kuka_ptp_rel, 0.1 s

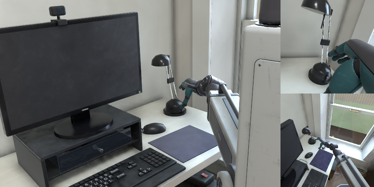R joints 41 99 25 31 -35 -6, 627 -376 157, 61 5 -79, 62 -65 45, 93, tips 15 -10 122, 21 103 119, 4 105 123, -13 105 119, -28 102 98. Torso joints 460. Camera -228 555 618, 73 -60 -33, -64 -76 -6

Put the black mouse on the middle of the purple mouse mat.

PTP_REL {A1 -0.99, A2 -1.01, A3 7.2, A4 -0.02, A5 -2.22, A6 0.48}
